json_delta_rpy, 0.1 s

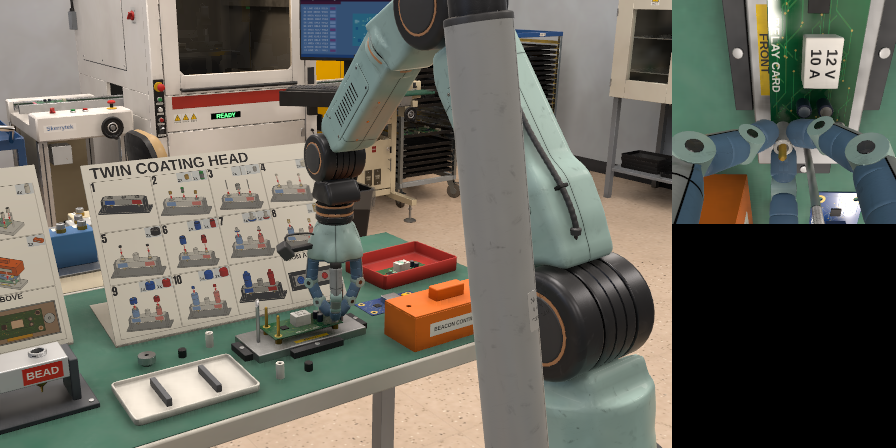R 421 -112 908, 0 0 -100, 71 -70 0, 7, tips 0 -13 146, 10 5 146, -9 5 146. Base. Camera -362 715 1394, 66 -70 -29, -73 -69 0

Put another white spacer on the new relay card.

{"arm": {"grip": 0.07, "thumb": {"thumb_x": 0.0, "thumb_y": -3.1, "thumb_z": 0.0}, "index": {"index_x": 3.1, "index_y": 1.1, "index_z": 0.0}, "middle": {"middle_x": -2.2, "middle_y": 1.1, "middle_z": -1.0}}}
